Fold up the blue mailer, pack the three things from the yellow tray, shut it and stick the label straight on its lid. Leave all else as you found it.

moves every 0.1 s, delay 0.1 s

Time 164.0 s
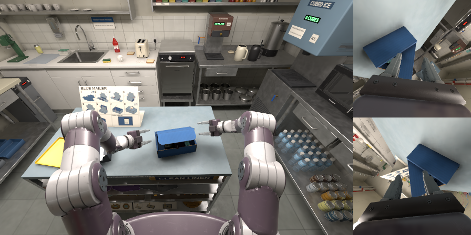C544 R526668393421550535515572432055e563588327 L459669381559549564486428568055e434577315 E500543

R475496498 L523497504499500500500
R475494498 L522495506
R477494499 L521494507
R485495500 L513496505
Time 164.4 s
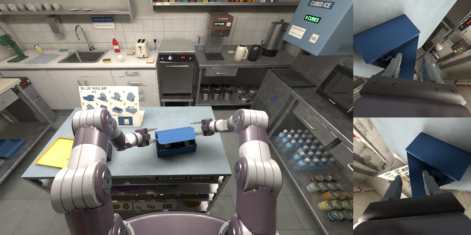C544 R516667393421550534515571431055e556585327 L469667384559550563485430569055e441576316 E500543

hold
L500499499
hold
hold
hold
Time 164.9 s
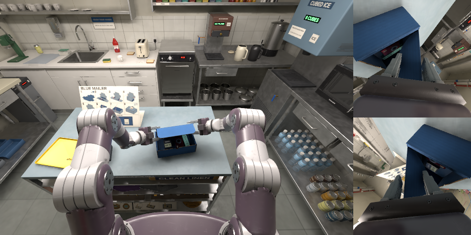C544 R513666393421550534515571431055e555585327 L471667385559550563485430569055e441576316 E500543

L499499499
R500499498
hold
L500499498
hold
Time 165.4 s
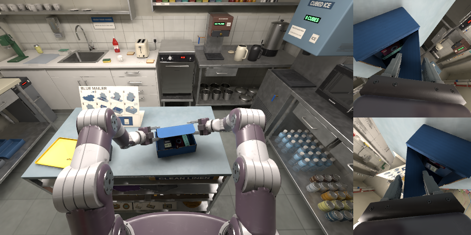C544 R513666393421550534515571431055e555585327 L471667385559550563485430569055e441576316 E500543

hold
R500498499500500500460 L500499499500500500460
R500498499500500500460 L500499499500500500460
R500499499500500500460 L500499499500500500460
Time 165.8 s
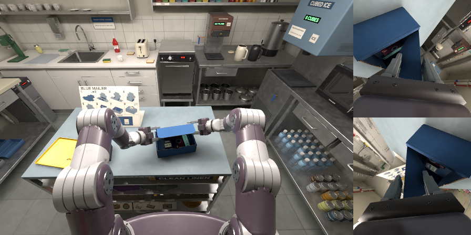C544 R513666393421550534515571431038e555584327 L471667385559550563485430569026e441576316 E500543

R500499499500500500490
R500500499500500500493
hold
hold
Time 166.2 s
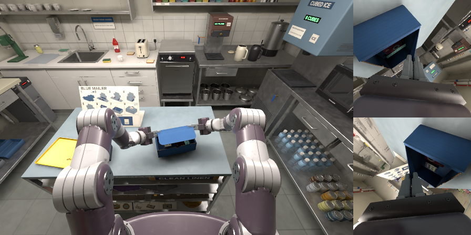C544 R513666393421551534515570431008e555584327 L471667385559550564486429569007e441576316 E500543

hold
R500499499500500500497
hold
hold
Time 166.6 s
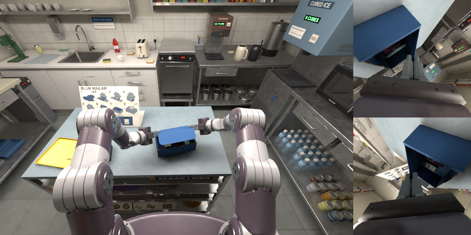C544 R514666393421551534516570431007e555584327 L471667385559550564486429569007e441576316 E500543

hold
R500499499500500501540
R500499499500500501540
R500499499500501501540
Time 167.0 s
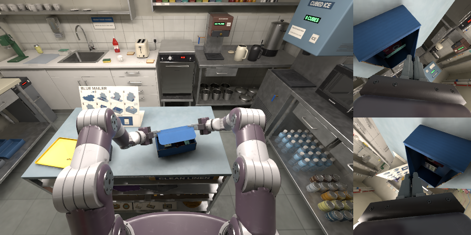C544 R514666393421551533516570430040e555584327 L471667385559550563485430570007e441576316 E500543

R500499499501501500540
R500499499501500500533
hold
R504498499
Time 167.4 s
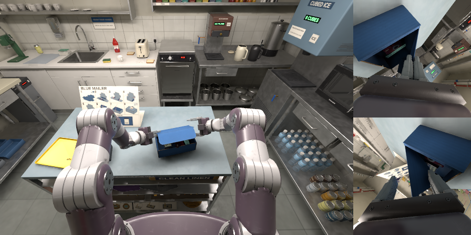C544 R514666393421550534515571431082e555584327 L471667384559550563485430570007e441576316 E500543

R524493500
R543485500500501498500
R538470491501505494500
R519455482503509490500
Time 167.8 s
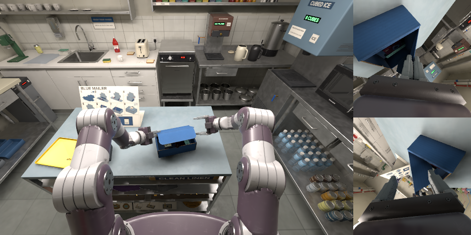C544 R527659392424553537515571431082e561578322 L470667384559550563486430569007e441576315 E500543

R500450475503509488500
R485455474502508489500
R465472478501505493500
R448488482
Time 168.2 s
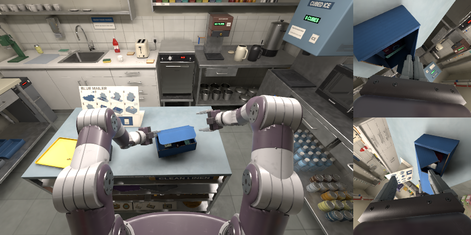C544 R522642384437561548517571432082e553557306 L471667385559551563485430570007e441576317 E500543

R440497483 L500499500500500499500
R440498483
R440498483
R440498483500500500500
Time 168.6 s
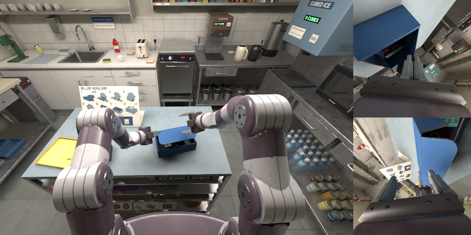C544 R496641376438562548518571432082e540554301 L471667385559550563485430570007e441576316 E500543

R441497483
R445498483
R465507488
R488518493 L500500499
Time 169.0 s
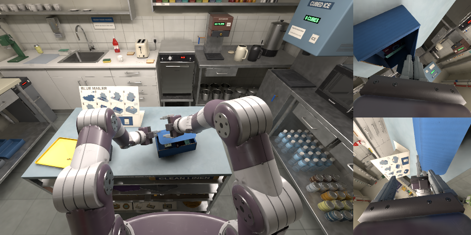C544 R475642370439563548518571432082e530554298 L471667385559550563485430570007e442576316 E500543

R499523499 L501501498502500501500
R500524503 L501502497504500501500
R499525504 L501503497505500501500
R499526504 L502503496505500501500
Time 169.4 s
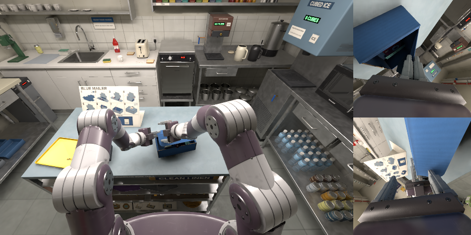C544 R474653371438562548518571432082e527561304 L471668384558547566486426565007e441577316 E500543

R499523504 L502503496506500501500
R500517504 L502502496505500501500
R500512504 L502501497503501501500
R500506504 L502501497503501501500
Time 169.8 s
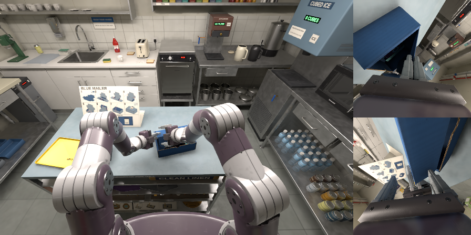C544 R474661373438563548518570431082e525567309 L471669383557543570487420559007e442580316 E500543

R500502502
hold
hold
R499503500 L502502496504500501500
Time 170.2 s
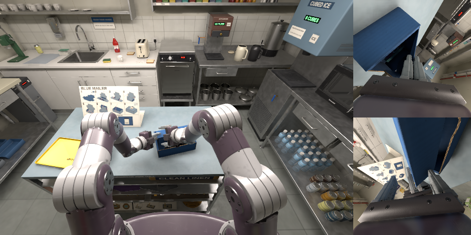C544 R474662373439563548518570431082e525568309 L471670383556542571488419557007e442580317 E500543

R499508500501499500500 L502505494508500502500
R499510500 L502507494510501503500
R499509500 L503508494510501503500
R500508499 L503508494510501503500
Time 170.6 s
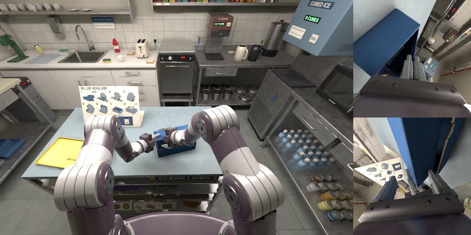C544 R474667372439563547519570431083e524571311 L471672382554534577491411545007e442586318 E500543

R502506497 L503508494510501503500
R511501491501500501500 L503506495
R523498485
R530500483
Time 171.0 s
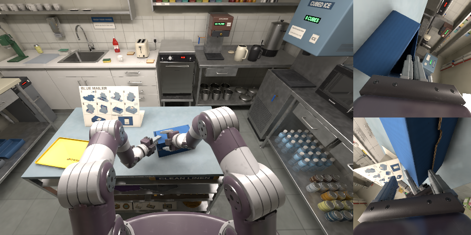C544 R479669369438562548519571432082e527571311 L472674381554527580494407536007e443591319 E500543

R529505484
R518510490 L501501498500501500500
R506514497
R500510500
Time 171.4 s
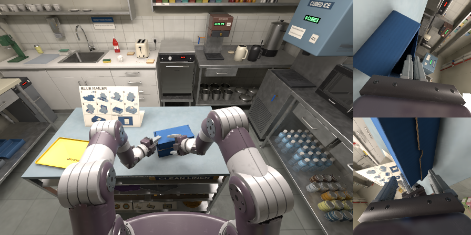C544 R486673366438562548518571432082e531572312 L471674381554527580494407536007e442591319 E500543

R500503499
hold
L501500499499500500500
hold
hold
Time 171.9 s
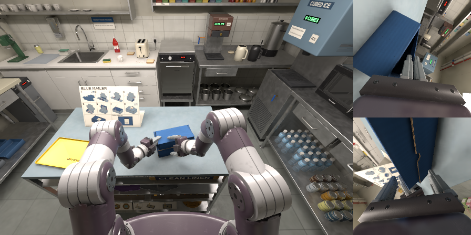C544 R487674365438562548519571432082e531573313 L472674381554527580494407536007e442591319 E500543

R501503498500499500500
R502506496
R502504497500499500500
hold
hold
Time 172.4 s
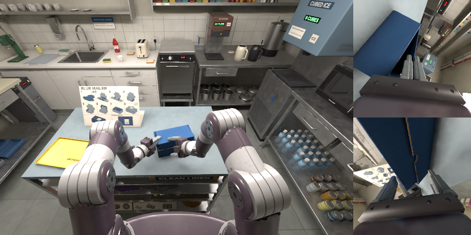C544 R487676365437562547520571432082e531574313 L472674381554527580494407536007e442591319 E500543

L501500499499500500517
hold
hold
hold
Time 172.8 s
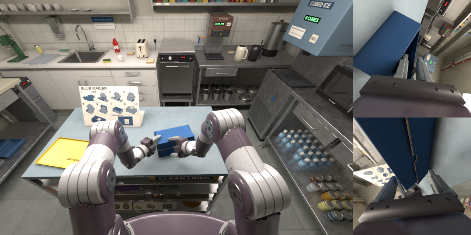C544 R487676365437562547520571432082e531574313 L472675381554528579494407537024e442591319 E500543

L499497497
L493494488
L485491478
R501501498 L481490473
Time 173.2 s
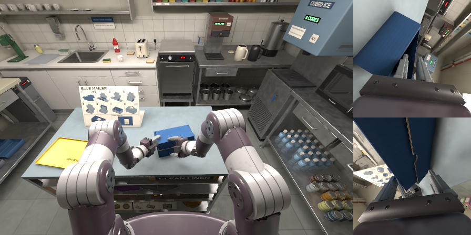C544 R487676365437562547520571432082e531574313 L469673377554528579494407537024e439589317 E500543

R501503498 L483491473
R501506497 L490494484
R501509496 L497497494
R501513495
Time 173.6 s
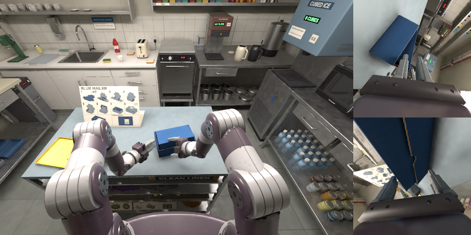C544 R487678364437562547519571432082e531576315 L464670369554528579494407537024e435586314 E500543

R501514496
R501514496
R501513497
R501511498
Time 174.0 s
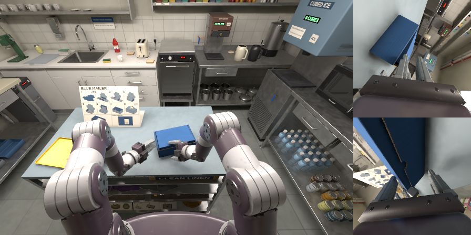C544 R487684363437562547519571432082e530581317 L464670369554528579494407537024e435586314 E500543

R501509499
R501505499
hold
hold
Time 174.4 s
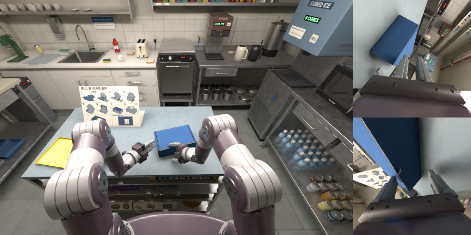C544 R488687363437562547519571432082e530584318 L464670369554528579494407537024e435586314 E500543

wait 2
R500502499
R500504499
R500504499
R501499499
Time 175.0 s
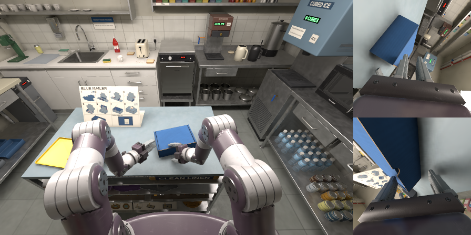C544 R487688363437562548519571433082e530585319 L464670369554528579494407537024e434586314 E500543

hold
hold
hold
hold
hold
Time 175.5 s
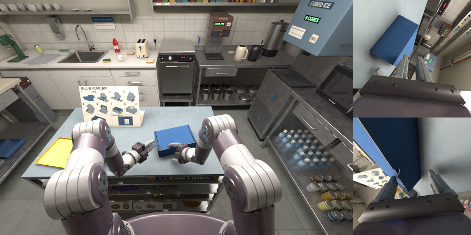C544 R488687363437562547520571432082e530584318 L464670369554528579494407537024e435586314 E500543

R503475497 L480493487500496501506
R508452498498499500500 L458488475500491503500
R517451512496498502500 L446491471501487505500
R525464530494496503500 L444498473501483506500
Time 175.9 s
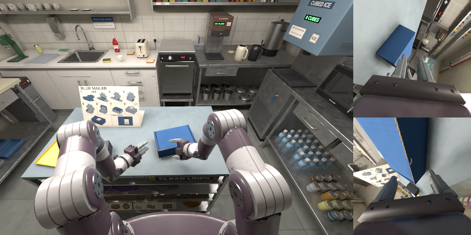C544 R491673365436563544520569430082e535572314 L449667361543529585493407536030e426582307 E500543

R531476543492496503500 L444501477500481506500
R535481548491496503500 L442502478500481506500
R534482546492495504500 L442502477500481506500
R531483540492496504500 L440502474500481506500
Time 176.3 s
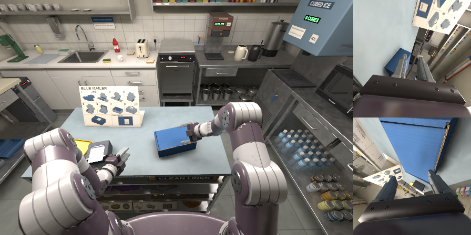C544 R504664384430564531522561424082e546574321 L424668350516532593492406534030e414581295 E500543

R520490522495498502500 L441501473500481507500
R507496506 L440500473500480507500
L440500473501480507500
L444501474501482506500
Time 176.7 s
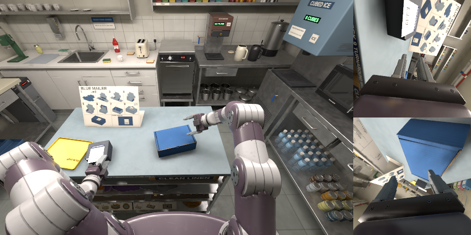C544 R509662391428565526523557421082e550577324 L398669339486531594492405531030e406582285 E500543

L466501484500489503500
L488500494499495502500
hold
L501498499
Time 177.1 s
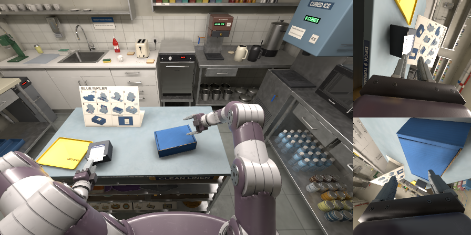C544 R509662391428565527522557421082e550577324 L390670335476531592492405530030e404582281 E500543

L498501500
L490515505501499500500
L483528511
L483525516500499500500
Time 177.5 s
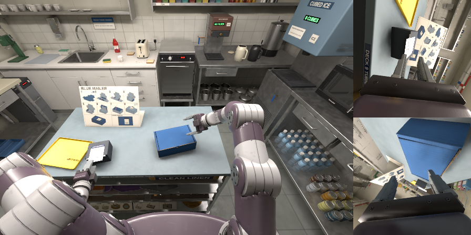C544 R509662391428565527522557421082e550577324 L386676338475531592492405529030e400589284 E500543

L488515517
L493506517
L496502514
L498501508
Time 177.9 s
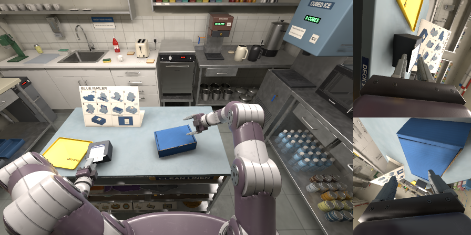C544 R509662391428565527522557421082e550577324 L382681345475531592492405530030e400594289 E500543

hold
hold
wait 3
L501498499
L502498499
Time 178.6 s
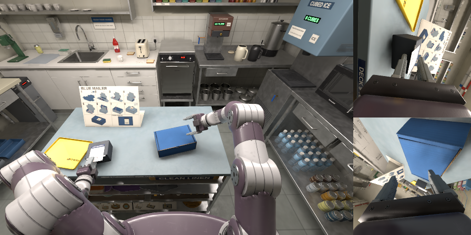C544 R509662391428565527522557421082e550577324 L381681346475531592492405530030e400594289 E500543

hold
hold
hold
R501499499500500500460 L500499499500500500470
R501499499500500500460
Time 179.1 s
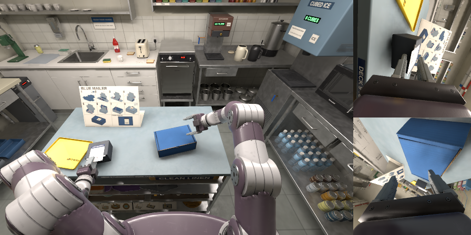C544 R509662391428565527522557421082e550577324 L382681346475531592492405530029e400594289 E500543

R501499499500500500460
R501500499500500500460 L501502499
R499500500500500500467
hold
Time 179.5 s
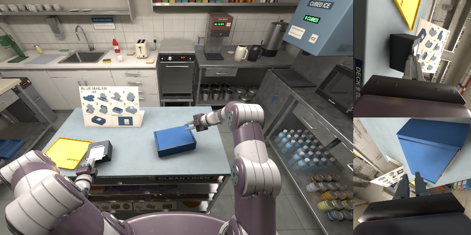C544 R509662391428565527522557421000e549577324 L381679347475529592493404528000e400594290 E500543

R500499499 L502501497
L502495496
L503487491
L505478485
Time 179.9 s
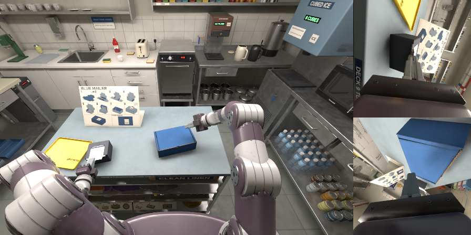C544 R509662390429565526523557421000e550577323 L382678345475531592492405529000e402590287 E500543

R502499497 L506472482
R501502499 L506470480
R500504500 L516474491
R500505500 L534481510
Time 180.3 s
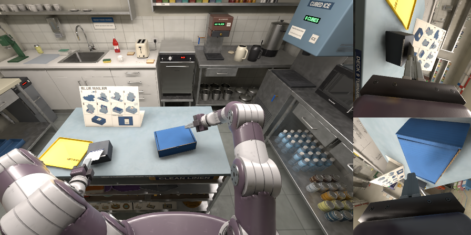C544 R509663391428565527523557421000e550578325 L384667339474531591492405530000e405579283 E500543

R501505500e500504501 L549486524e535486530
R501505500e500505502 L555487528501500500500
R500504499e500503501 L556487528
R500504498500499500500e500504502 L558489527
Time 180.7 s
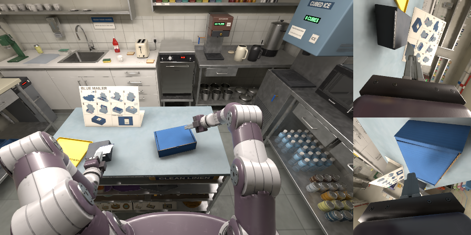C544 R509665391428565526523557421000e550579325 L404661349474531591492405530000e424573295 E500543

R500503498e500504502 L561492526500500499500
R500504498e500504502 L563494525
R500504499e500503501 L564496524
R500504499e500504502 L564497522501500500500
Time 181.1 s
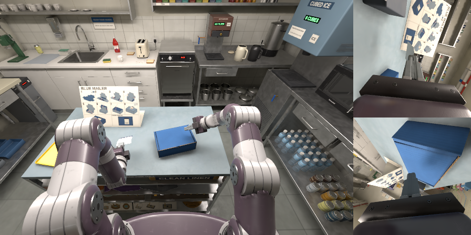C544 R508667390428565526523557421000e549581326 L430658361474532591491405530000e449571303 E500543

R500504499e500504502 L563497519
R500504499e500504502 L562498517
R499504499e500504502 L560500516
R499504499 L558502515499500499500
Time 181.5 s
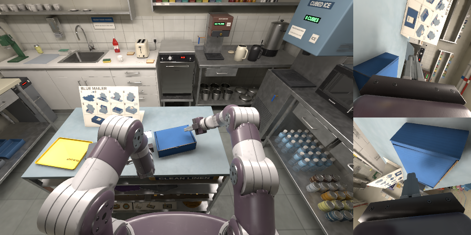C544 R508669391428565526523557421000e549583326 L457658370473531591492405529000e470573303 E500543

R499504499 L557504515
R499504499 L554506514
R499504499 L552508514
R499504499 L551508514
